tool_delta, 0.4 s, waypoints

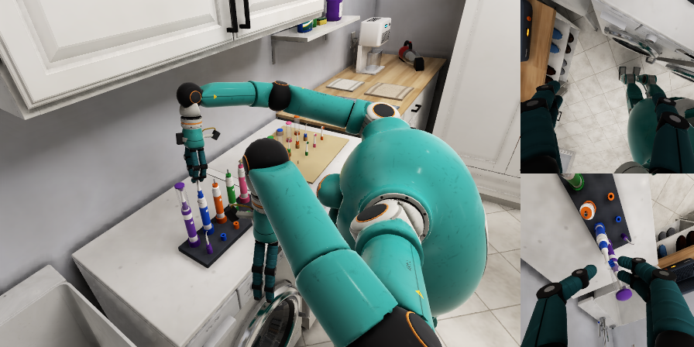R -237 518 792, -9 97 -21, 53 -13 -84, 29, tips 0 -24 145, 12 23 146, -12 22 146. L -11 495 424, 0 100 -1, 27 1 96, 126, tips 0 75 145, 12 -74 147, -12 -74 147. Base. Camera 772, -4 55 83, 100 7 0

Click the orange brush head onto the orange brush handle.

R540507473500500500501t500500500i500500500m500500500 L500500500 B500500500
